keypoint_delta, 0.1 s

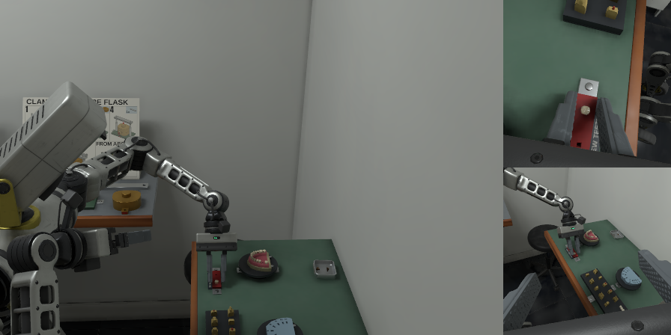R -228 609 898, 47 39 79, 86 -38 -33, 110. L -58 949 1229, 5 78 -62, -100 0 -8, 24. Camera 975, 2 44 90, 100 -4 0

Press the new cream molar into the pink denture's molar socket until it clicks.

L500500500524500502476500498
